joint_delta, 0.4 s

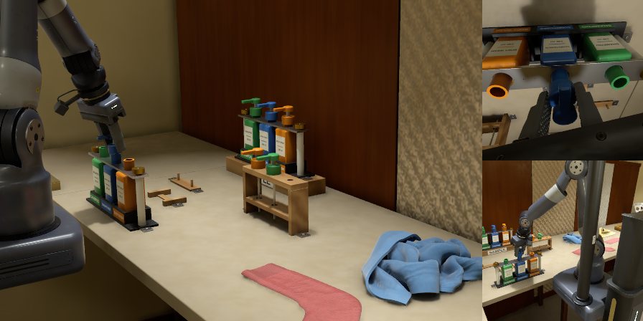R joints -47 21 110 -18 34 45, 360 264 164, 31 8 -95, -27 96 0, 31. Torso joints 494. Base. Camera -243 -1394 549, 48 85 -24, 87 -50 -3

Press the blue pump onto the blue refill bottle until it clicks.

R501515506490480511469 B500500500
